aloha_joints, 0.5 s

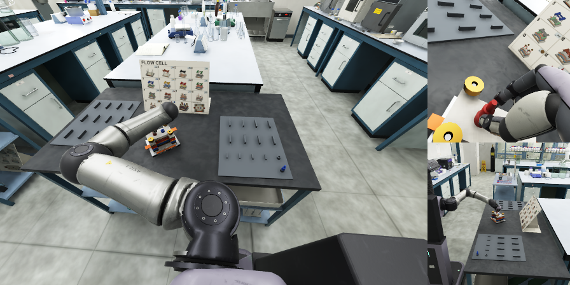R joints 96 10 -80 104 132 -73 -54, 374 -562 112, 38 17 -91, 45 -89 2, 3, tips 12 28 104, 13 49 106, 5 38 53, -8 36 47. Torso joints 709. Base. Head -86 49. Camera 56 -80 599, 5 -66 -75, -100 -7 0
[1.683, 0.176, -1.393, 1.816, 2.311, -1.274, -0.945, 0.03, 0.012, 0.028, 0.104, 0.013, 0.049, 0.106, 0.005, 0.038, 0.053, -0.008, 0.036, 0.047, 0.709, 0.000, 0.000, 0.000, -1.499, 0.852]

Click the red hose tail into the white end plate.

[1.678, 0.178, -1.384, 1.814, 2.318, -1.268, -0.949, 0.00, 0.013, 0.039, 0.100, 0.015, 0.037, 0.102, 0.005, 0.038, 0.053, -0.008, 0.035, 0.048, 0.709, 0.000, 0.000, 0.000, -1.498, 0.851]
